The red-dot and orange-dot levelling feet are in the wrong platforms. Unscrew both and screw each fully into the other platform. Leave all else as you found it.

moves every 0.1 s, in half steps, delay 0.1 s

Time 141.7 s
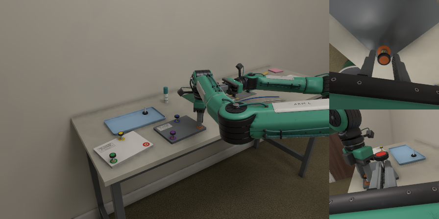C528 R554612516407500464464500593005e695609507 L535642485500600500521500598033e546586391

L504496498498390500500
L502496500498388500500
L502498500500388500500
L502498498500388500500
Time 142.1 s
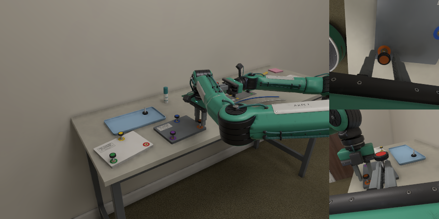C528 R554612516407500464464500593005e695609507 L536642485500600500434500575033e546588392

L502496498500390500500e503508508
L504498498500388500500
L504498500500388500500
L502498500498388500500e503504506
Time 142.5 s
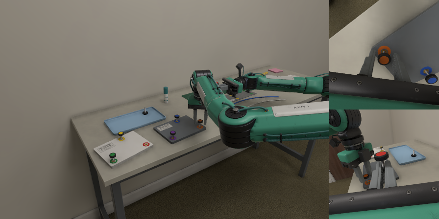C528 R554612516407500464464500593005e695609507 L536642485500600500401500511033e546589391

L502496498498388500500
L502496498500388500500
L502498498500388500500
L502498498500388500500
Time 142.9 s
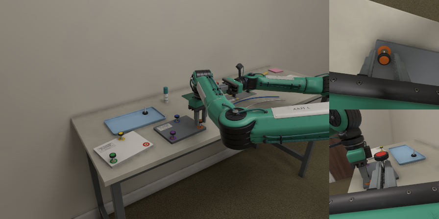C528 R554612516407500464464500593005e695609507 L536642485500600500425500434033e547590392

L502498500500388500500e503508506
L502496500500390500500
L502496498500388500500
L502498498500388500500
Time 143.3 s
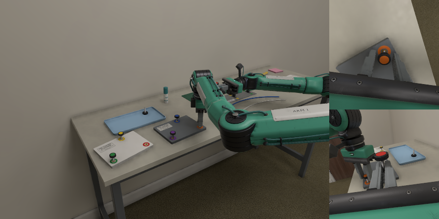C528 R554612516407500464464500593005e695609507 L535642485500600500498500400033e547592392

L504498498500388500500e503506508
L502496500498388500500
L502496500500390500500
L504500498500390500500
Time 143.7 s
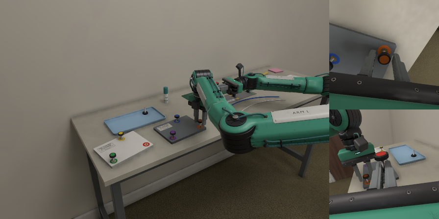C528 R554612516407500464464500593005e695609507 L535642485500600500573500432033e548594392

L504498498500396500495
L502496500500438502500
L502498498500490502495
L502498498500548500500e498490504
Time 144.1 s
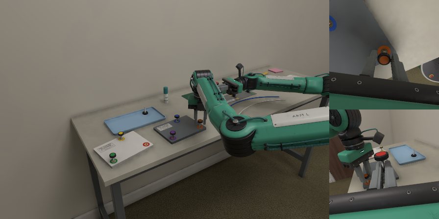C528 R554612516407500464464500593005e695609507 L536642485500600500599500483025e549597393

L502498498500590500495
L502496500500608500500
L502496500500612500500
L502496500500612500500e498484504
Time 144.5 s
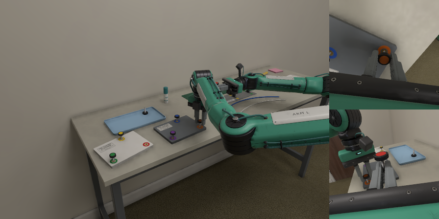C528 R554612516407500464464500593005e695609507 L535642485500600500560500420024e548595392

L504496498502612500495
L504496498502612500500
L502496500500612500500
L502496500500612500500
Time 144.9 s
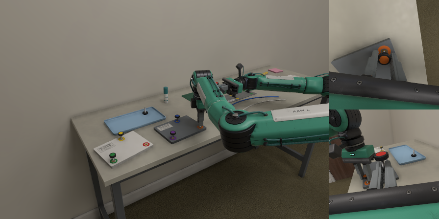C528 R554612516407500464464500593005e695609507 L536642485500600500480500402023e547592392

L502496498502612500500e498488504
L502496498502612500500
L502496498500612500500
L502496500500612500500
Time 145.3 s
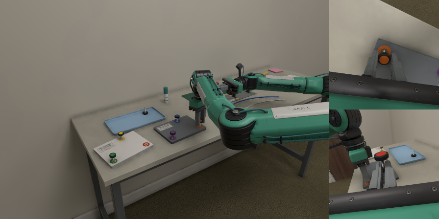C528 R554612516407500464464500593005e695609507 L536642485500600500420500440023e547591392

L502496500502610500500e498488504
L502496498502610500500
L502496498500612500500
L504496500500612500500
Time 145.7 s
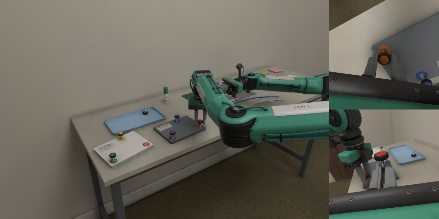C528 R554612516407500464464500593005e695609507 L535642485500600500402500519023e546589391

L504496500500612500500
L504496498500612500500e500488504
L502496498500612500500
L502496498500612500500
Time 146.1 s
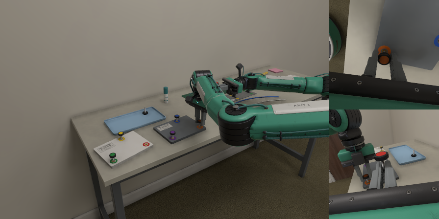C528 R554612516407500464464500593005e695609507 L536642485500600500449500586023e546587392

L504496500502612500500
L504496500502612500500
L502496498500612500500
L502496498502612500500e499492508
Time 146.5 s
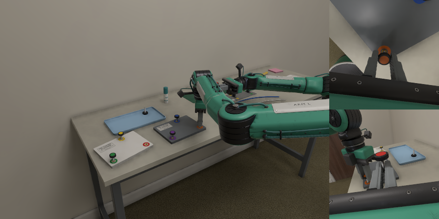C528 R554612516407500464464500593005e695609507 L535642485500600500529500596023e546586392

L502496500502612500500
L504496500502612500500
L504496500502602500500
L502496498500564500500
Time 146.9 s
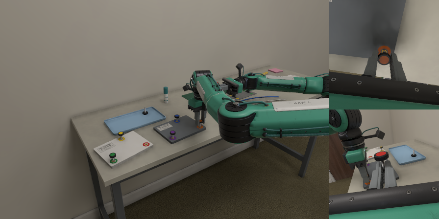C528 R554612516407500464464500593005e695609507 L536642485500600500590500543023e546585392

L502496498500524500500
hold
hold
L502496500500496500510
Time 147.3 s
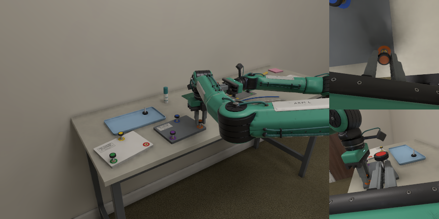C528 R554612516407500464464500593005e695609507 L536642485500600500597500525023e546585391

L502496500500486500500e501496508
L502496500500448500500
L502498498500410500500
L504500498500392500500
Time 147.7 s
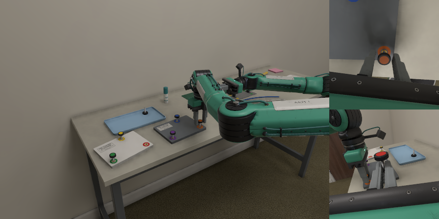C528 R554612516407500464464500593005e695609507 L535642485500600500587500550033e546584392

L502498498500388500500e501502506
L502496500500388500500
L502496500500388500500
L504498498500388500500
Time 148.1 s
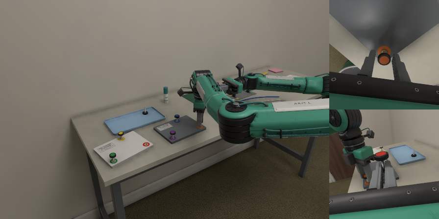C528 R554612516407500464464500593005e695609507 L535642485500600500521500598033e546585391

L502498498498388500500
L502498498498390500500e503506508
L504498500500390500500
L502496500500388500500
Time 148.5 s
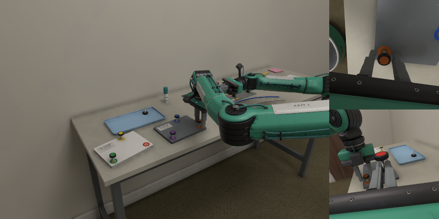C528 R554612516407500464464500593005e695609507 L535642485500600500442500582033e546587392

L502496498500388500500
L502496498500388500500e501502506
L504498498498388500500
L502498500498388500500
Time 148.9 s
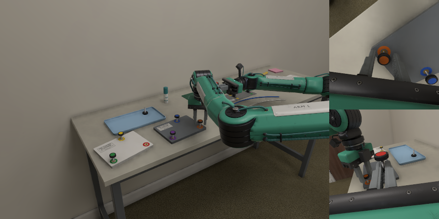C528 R554612516407500464464500593005e695609507 L535642485500600500400500501033e546589392

L504498500500388500500
L502498498500388500500
L502496498500390500500
L502498498500390500500e503506506
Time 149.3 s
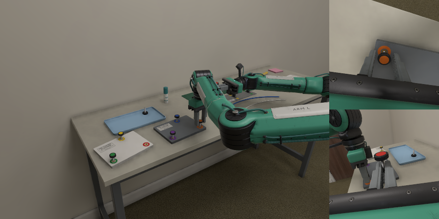C528 R554612516407500464464500593005e695609507 L535642485500600500425500434033e547591392

L502496498500388500500
L502496498500388500500
L502498498500390500500
L502498500500388500500e503508508
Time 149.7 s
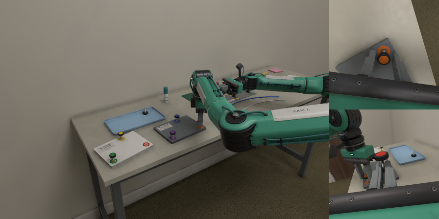C528 R554612516407500464464500593005e695609507 L535642485500600500509500400033e548593392

L504498500500388500500
L504496500500388500500
L502496498500390500500
L502498498498388500500e505510509
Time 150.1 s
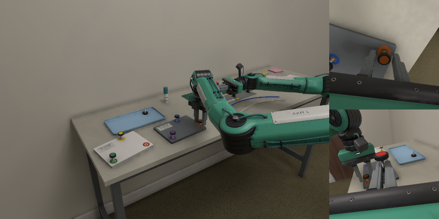C528 R554612516407500464464500593005e695609507 L535642485500600500573500432033e548595392

L502498498498398500495
L502496500500440500500
L502498500500490502495
L502498498500548502500
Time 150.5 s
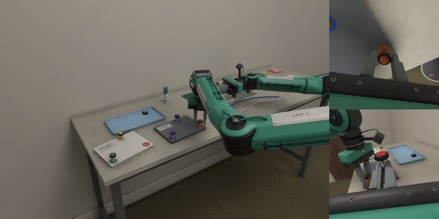C528 R554612516407500464464500593005e695609507 L535642485501600500598499483024e549597393

L502498498500590500495
L502498498500608500500e498488502
L502498498502612500495
L502498498502612500500
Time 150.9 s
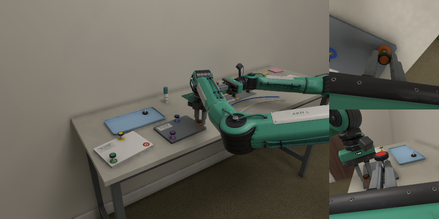C528 R554612516407500464464500593005e695609507 L535642485500600500560500420023e548595392

L502498500500612500500e498486502
L502498500500612500500
L504498500502610500500
L502498498502612500500
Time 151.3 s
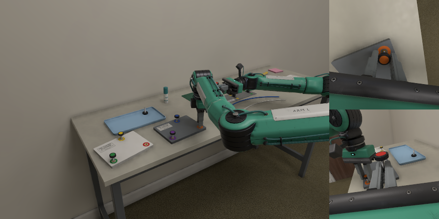C528 R554612516407500464464500593005e695609507 L535642485500600500491500400023e547592392

L502498498500612500500
L502498498500612500500e499490506
L502498500500610500500
L502498500502612500500
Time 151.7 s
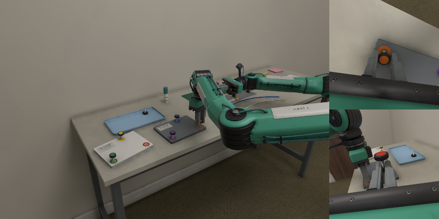C528 R554612516407500464464500593005e695609507 L535642485500600500414500449023e547590392

L504498500502612500500
L502498498500612500500e499492506
L502498498500610500500
L502498498500612500500
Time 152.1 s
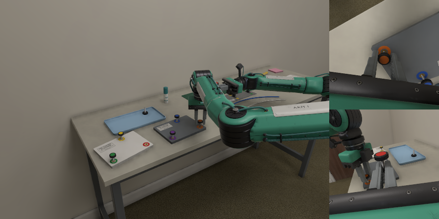C528 R554612516407500464464500593005e695609507 L535642485500600500402500520023e547589392

L504498498500612500500e499490506
L504498500500610500500
L502498500502612500500
L502498500502612500500
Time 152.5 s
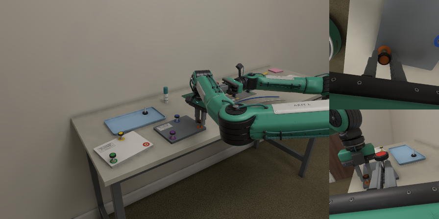C528 R554612516407500464464500593005e695609507 L535642485500600500448500586023e546587392

L502498498500612500500
L502498498500612500500e500488504
L502498500502612500500
L502498500502610500500
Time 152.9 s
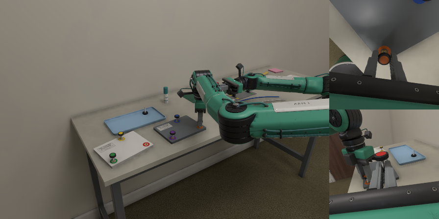C528 R554612516407500464464500593005e695609507 L535642485500600500529500596023e546586392

L502498500502610500500
L502498500502612500500
L504498500502604500500
L504498500502566500500e500494504
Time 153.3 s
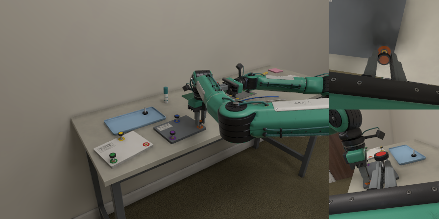C528 R554612516407500464464500593005e695609507 L535642485500600500590500544023e546585392

hold
hold
L502498498
L502498498500500500510
L502498498500496500500
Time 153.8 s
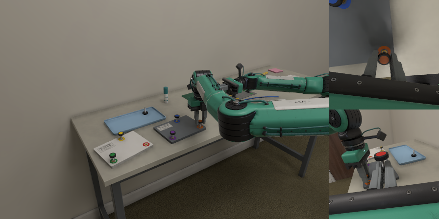C528 R554612516407500464464500593005e695609507 L535642485500600500597500525023e546584392

L502498500500486500500
L502496500500448500500
L504496498500410500500
L504498498500392500500
